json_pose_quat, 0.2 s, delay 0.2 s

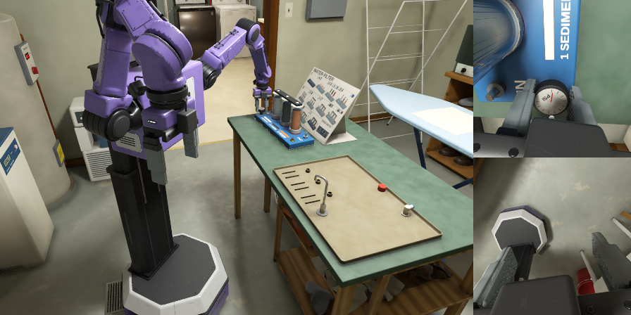R 420 -382 416, 0 0 -100, 0 -100 0, 94. L 145 737 67, 0 0 -100, -80 -60 0, 41. Base. Camera 755 -787 736, -39 77 -51, 89 45 -1
{"right": {"position": [0.420, -0.382, 0.416], "rotation": [0.000, 1.000, 0.000, -0.001], "gripper": 0.094}, "left": {"position": [0.145, 0.737, 0.067], "rotation": [0.001, 0.893, -0.449, 0.001], "gripper": 0.041}, "base": [0.000, 0.000, 0.000]}

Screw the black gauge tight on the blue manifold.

{"right": {"position": [0.419, -0.382, 0.416]}, "left": {"position": [0.144, 0.739, 0.069], "rotation": [-0.002, 0.859, -0.512, -0.002], "gripper": 0.037}}
